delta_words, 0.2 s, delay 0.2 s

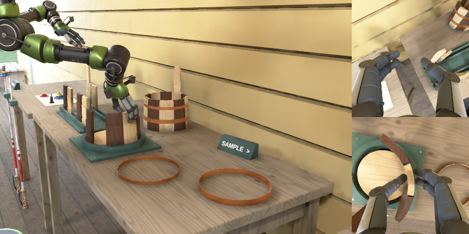R -170 354 1253, 30 93 20, 72 -9 -69, 13, tips 0 -15 145, 12 15 147, -12 16 146. L -497 151 1909, 69 70 17, 4 21 -98, 43, tips 0 31 146, 12 -30 147, -12 -30 147. Base. Camera 481, 0 27 96, 100 0 0

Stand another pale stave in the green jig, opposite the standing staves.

R left 5 up 27 near 2 open 31t500484500i500514499m500515500 L right 0 tipaway 0 open 1t500500500i500500500m500500500 B500500500
